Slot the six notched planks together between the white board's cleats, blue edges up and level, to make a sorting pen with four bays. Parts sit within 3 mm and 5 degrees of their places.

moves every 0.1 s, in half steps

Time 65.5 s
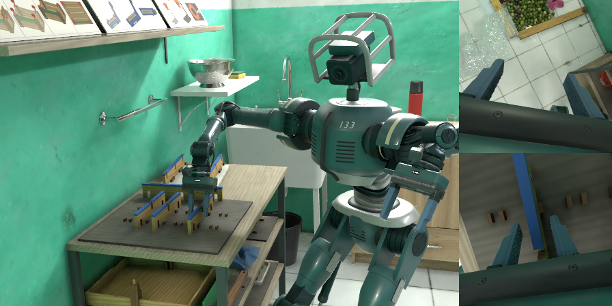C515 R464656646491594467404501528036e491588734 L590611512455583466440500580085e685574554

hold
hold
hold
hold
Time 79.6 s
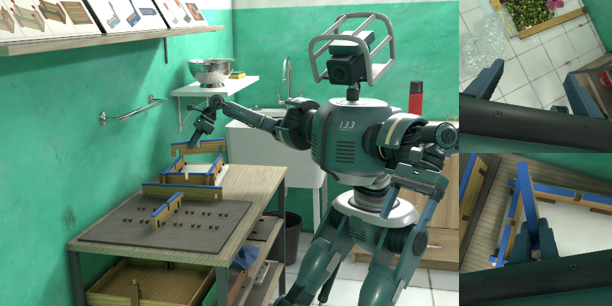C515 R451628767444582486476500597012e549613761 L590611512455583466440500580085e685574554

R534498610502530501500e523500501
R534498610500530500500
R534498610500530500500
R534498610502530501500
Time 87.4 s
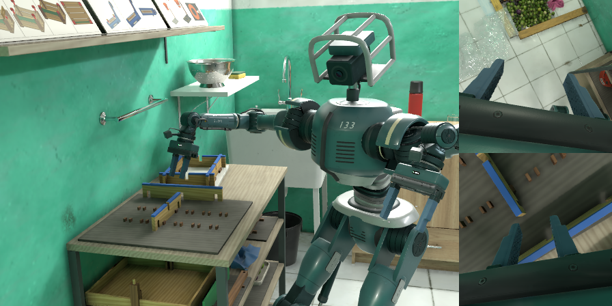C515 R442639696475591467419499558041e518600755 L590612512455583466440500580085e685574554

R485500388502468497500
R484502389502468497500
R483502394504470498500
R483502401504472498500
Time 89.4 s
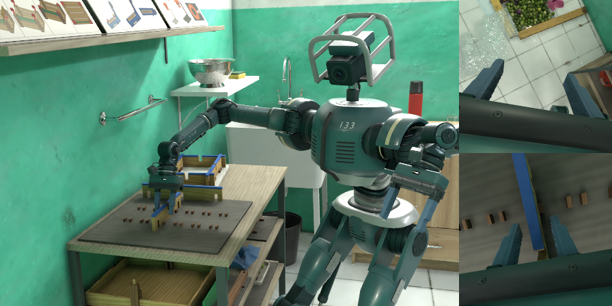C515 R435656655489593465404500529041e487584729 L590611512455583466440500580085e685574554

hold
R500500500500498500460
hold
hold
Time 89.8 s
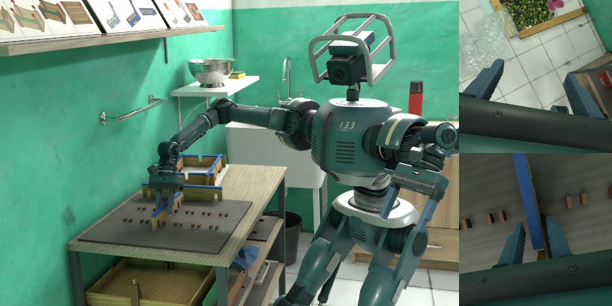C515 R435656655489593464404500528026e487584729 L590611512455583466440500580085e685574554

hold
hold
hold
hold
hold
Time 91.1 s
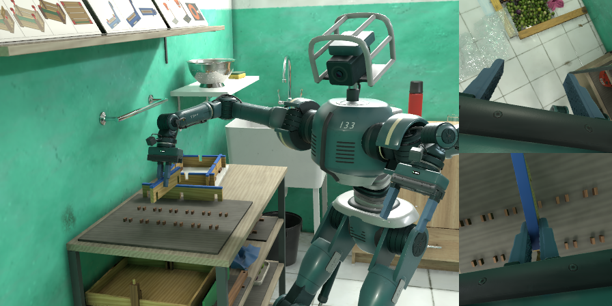C515 R435631660487593465405500533012e492582735 L590612512455583467440500580085e685574554

R514486604500538500500
R515494610500538500500
R515498612503538499500
R514500614503538499500
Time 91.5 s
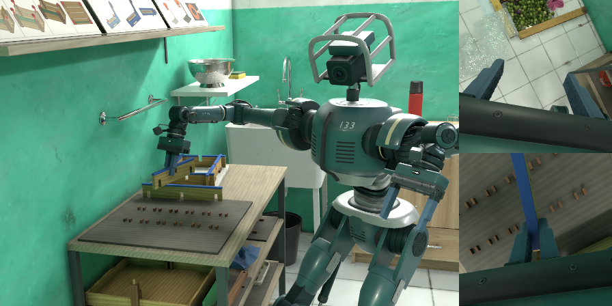C515 R439630682478593469418500557012e505591749 L590611512455583467440500580085e685574554

R513500613500538500500
R511500612500538500500
R510498614503538499500
R510498614503538499500e556540520
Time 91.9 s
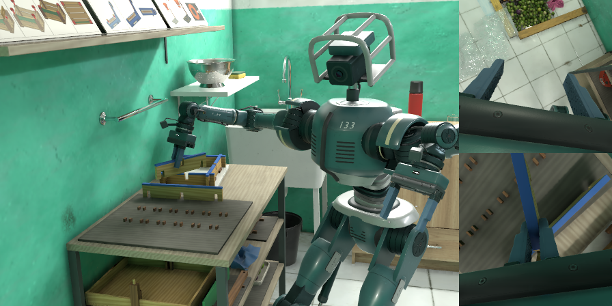C515 R441630705471593476436500577012e519600756 L590611512455583467440500580085e685574554

R509498615502538501500
R507500614500538500500
R507500614501538498500
R505498613502536501500e532518506
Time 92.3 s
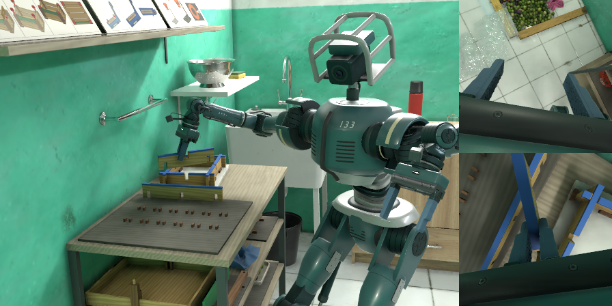C515 R443630729466593484460501591012e529606759 L590611512455583466440500580085e685573554

R504498615502536501500e526516505
R504498615502538501500e519510503
R504498615501538498500e517502504
R502498615502538501500e508498503
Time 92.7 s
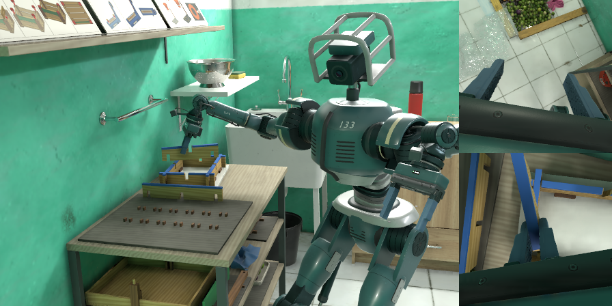C515 R444630753463593494485500599012e533608760 L590611512455583466440500580085e685574554

R502498615502536501500e503496502
R499500612502536501500e497494501
R500516593502530501500e497496501
R499534571502524501500e500502500
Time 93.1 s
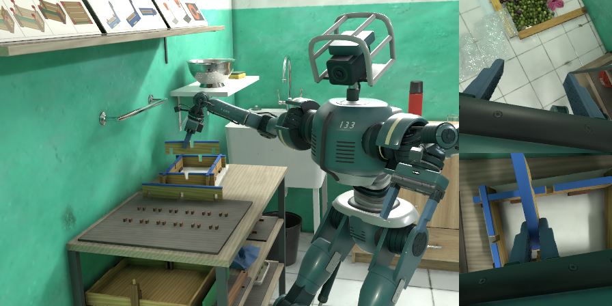C515 R444630773463593502508501600012e533607760 L590611512455583466440500580085e685574554

R500542540502514501500
R499538516
R499522502
R500508500
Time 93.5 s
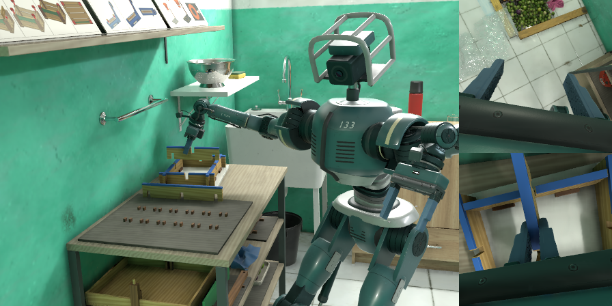C515 R444638781463593506516500599012e535609760 L590611512455583466440500580085e685574554

hold
hold
R502508501498500499500
R504516500497500498500
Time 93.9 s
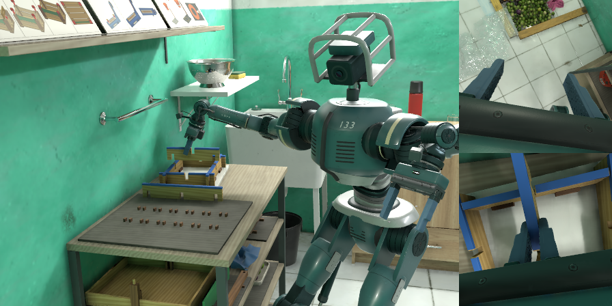C515 R445640781463593506516500599012e535609760 L590611512455583466440500580085e685574554

R504520500
R500518500497500501500
R500518500
R500522500
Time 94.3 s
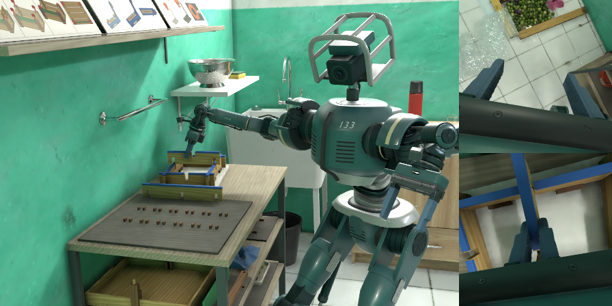C515 R445644781463593504516502599012e536610760 L590611512455583466440500580085e685574554

R502528501e502514497
R502534501
R500532500
R500528500
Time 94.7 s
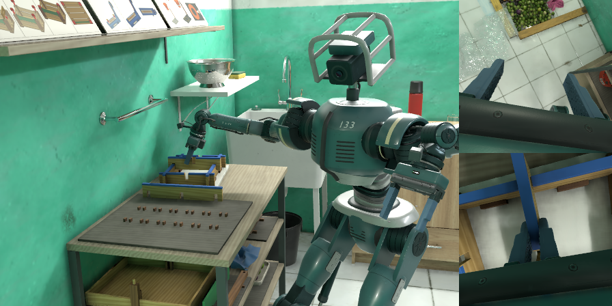C515 R445651781463593504516502599012e537612759 L590611512455583466440500580085e685574554

R500528500
R502532501
R502530501
R502524501
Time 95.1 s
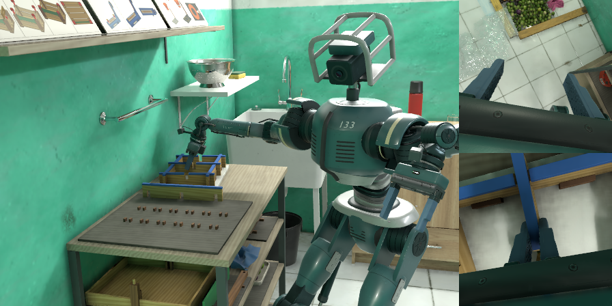C515 R445657781463593504516502599012e537613759 L590611512455583466440500580085e685574554

R500512500
R500504500
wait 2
R500504500501500498517
hold
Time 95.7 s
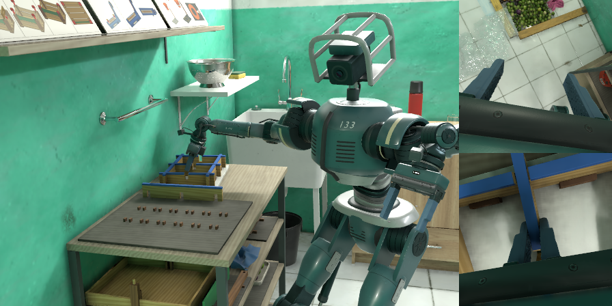C515 R445658781463593505516501599018e537613759 L590612512455583466440500580085e685574554

hold
hold
hold
hold
R504488500e503504499
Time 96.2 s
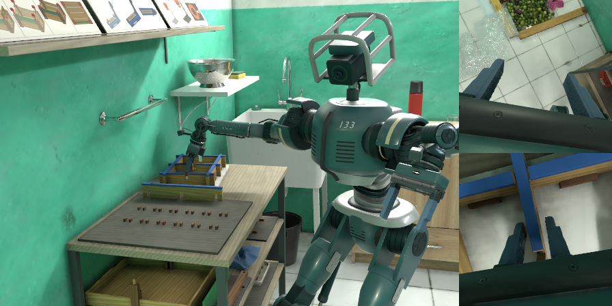C515 R445658781464593505516501599029e537613759 L590611512455583466440500580085e685574554

R513468499e509502501
R522444495e517498504
R530422493
R536414481500500500512
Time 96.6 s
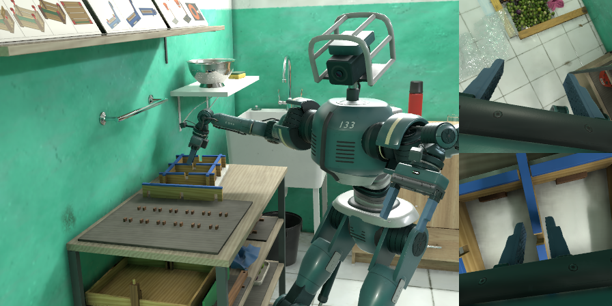C515 R448650780463593505516501599029e540613760 L590611512455583466440500580085e685574554

R539420458500502500500
R536440430e522502502
R532466406499504497500e517510499
R526484393e511510498
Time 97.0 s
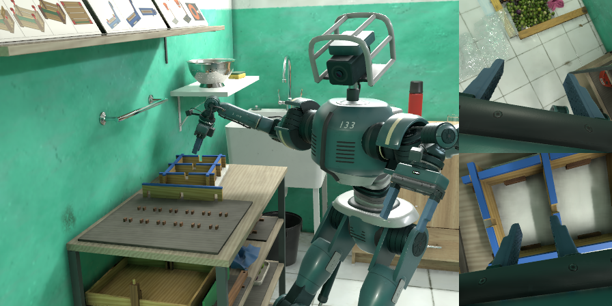C515 R456635770463593505517501598041e546612761 L590611512455583466440500580085e685574554

R527490389499504497500e504506498
R526490386
R526492386498502496500e498480506
R528492387498502496500e490468508
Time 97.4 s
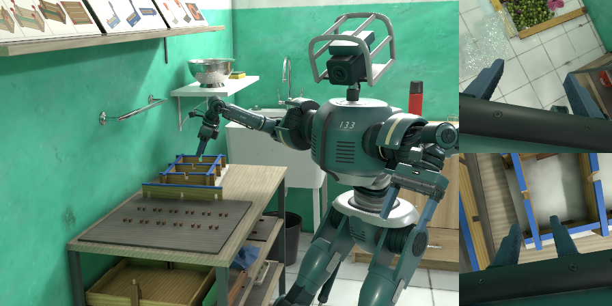C515 R462632745465593507520500598041e547612761 L590611512455583466440500580085e685574554

R526490386498504496500e477458509
R526490386e468462505
R526490386499504497500e453458503
R525490392e445456500
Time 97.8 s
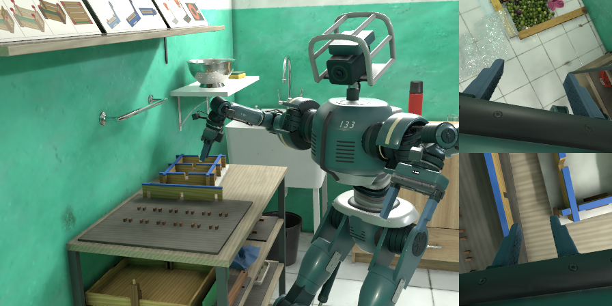C515 R468629722466594508523500597041e540603762 L590611512455583466440500580085e685573554

R525492399498502496500e436466492
R518500421
R505516451498502499500
R498520477
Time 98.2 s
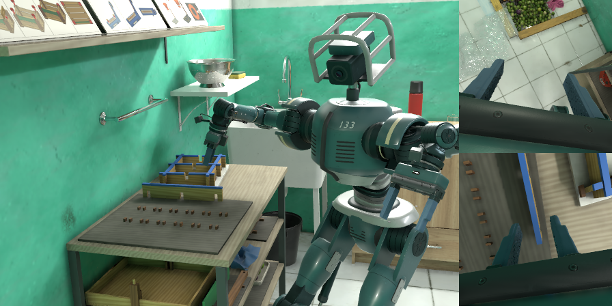C515 R471629705468594508525500597041e529598760 L590611512455583466440500580085e685574554

R498512492
hold
R500500500
hold
hold
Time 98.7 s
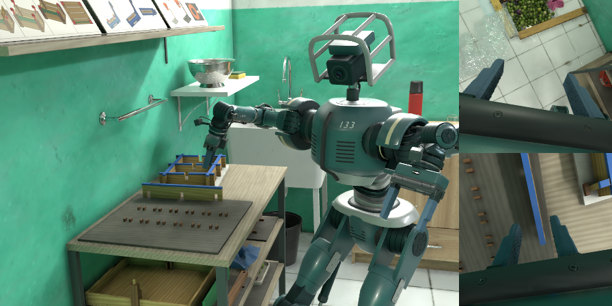C515 R471630704468594508525500597041e529597760 L590611512455583466440500580085e685574554

R483514504
R466532509
R448550514
R438560515
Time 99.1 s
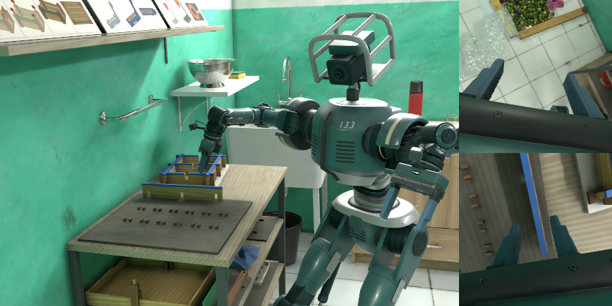C515 R464636706468594508525500597041e527596760 L590611512455583466440500580085e685574554

R440562516500500500500
R448558514e476498489
R463556509500500500500e483502494
R475554505
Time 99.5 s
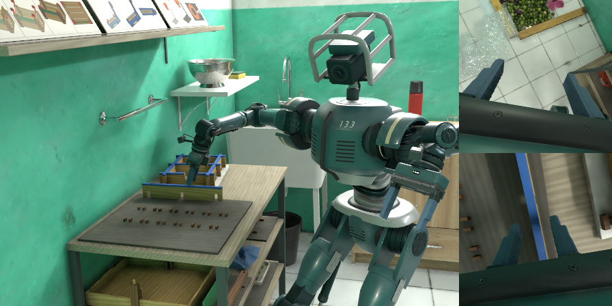C515 R453649709469595508525500597041e523595758 L590611512455583466440500580085e685573554

R485546505
R488534504
R493518503
hold
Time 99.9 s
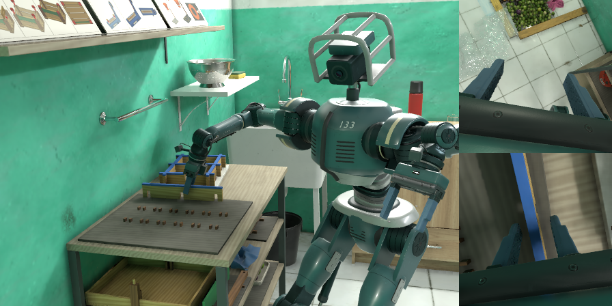C515 R451656709469595509525500597041e521594757 L590611512455583466440500580085e685574554

R500500500
R500500500500500500460
hold
hold
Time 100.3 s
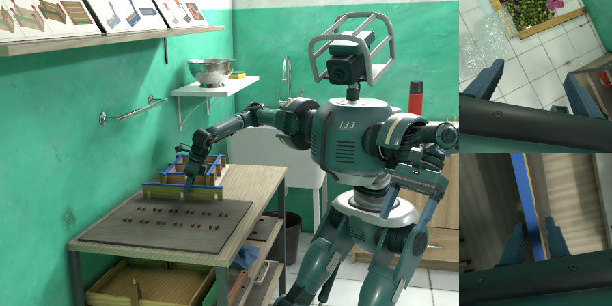C515 R451656709468595509525500597028e521594757 L590611512455583466440500580085e685574554

hold
hold
hold
hold
hold
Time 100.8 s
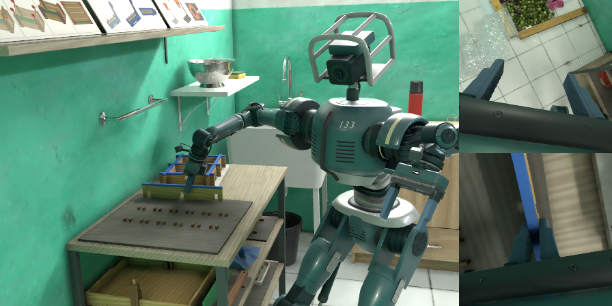C515 R451656709468595509525500597012e521594757 L590611512455583466440500580085e685574554

R500482500
R500462500
R498440499
R498424499
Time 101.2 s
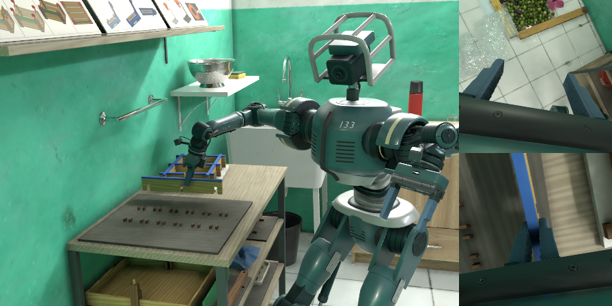C515 R451647709469595508525500597012e521594758 L590611512455583466440500580085e685574554

R499408502e498506499
R499402509500504500500e493510496
R499428528500518500500e497506498
R498462544502530501500
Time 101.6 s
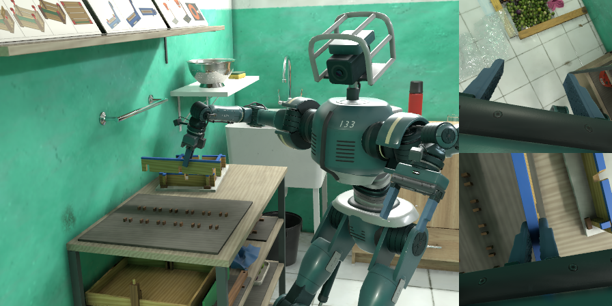C515 R451631713470595510533500595012e521596757 L590612512455583466440500580085e685573554

R499488557502538501500
R500494559502538501500
R500498559500538500500
R500500559500538500500
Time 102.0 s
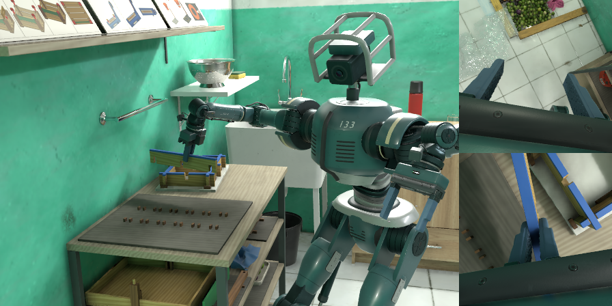C515 R451630725474595518557500582012e523596758 L590611512455583466440500580085e685573554

R500500559502540501500
R501498560502538501500
R501498558502538501500
R501498560502538501500e506508502
